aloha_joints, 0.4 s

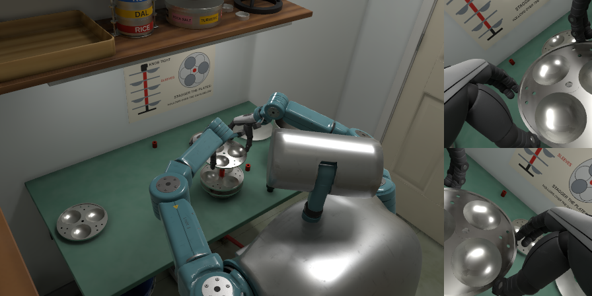R joints 79 51 -58 89 66 -67 30, 627 -276 172, -1 15 -99, 99 12 0, 70, tips 16 4 124, 21 89 125, 4 89 125. L joints 98 -10 -85 57 52 -73 75, 618 -125 173, 0 -14 -99, -100 -2 0, 69, tips 11 -5 124, 20 -89 125, 4 -89 125. Torso joints 247. Base. Camera -210 503 1042, 60 -51 -62, -61 -79 6
[1.702, -0.175, -1.492, 0.992, 0.913, -1.270, 1.303, 0.72, 0.011, -0.005, 0.124, 0.020, -0.089, 0.125, 0.004, -0.089, 0.125, 1.375, 0.884, -1.020, 1.557, 1.157, -1.170, 0.519, 0.73, 0.016, 0.004, 0.124, 0.021, 0.089, 0.125, 0.004, 0.089, 0.125, 0.247, 0.000, 0.000, 0.000]

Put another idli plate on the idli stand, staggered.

[1.697, -0.179, -1.492, 0.988, 0.910, -1.262, 1.303, 0.71, 0.015, -0.006, 0.124, 0.021, -0.088, 0.125, 0.004, -0.088, 0.125, 1.371, 0.878, -1.022, 1.559, 1.148, -1.165, 0.533, 0.69, 0.023, 0.008, 0.125, 0.021, 0.088, 0.125, 0.004, 0.089, 0.125, 0.247, 0.000, 0.000, 0.000]
